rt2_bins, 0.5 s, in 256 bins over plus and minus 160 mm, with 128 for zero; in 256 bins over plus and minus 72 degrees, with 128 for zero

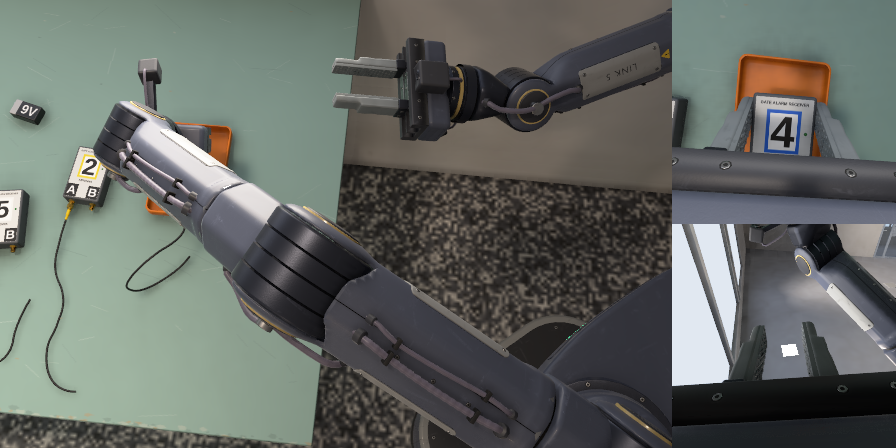R 554 162 272, 51 83 23, -84 54 -8, 32. L 699 341 73, 34 -27 -90, -61 -80 1, 54. Camera 198 406 975, 29 -19 -94, -55 -83 0

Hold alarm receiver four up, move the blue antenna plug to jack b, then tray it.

0 128 128 128 128 128 128 180 128 128 128 128 128 128 152
